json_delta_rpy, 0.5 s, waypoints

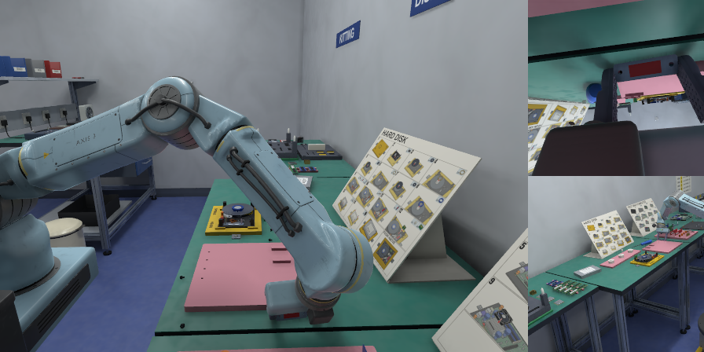R -51 -586 837, 53 5 -85, -12 99 -1, 55. Base. Camera -508 -496 1219, 96 -3 -29, -3 -100 0

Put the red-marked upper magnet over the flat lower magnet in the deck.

{"arm": {"position": {"x": 5.0, "y": -0.2, "z": 25.0}, "rotation": {"roll": -0.2, "pitch": 0.0, "yaw": 0.0}, "grip": 0.64}, "base": {"forward": -0.6, "left": 0.0, "turn_left": 0.0}}
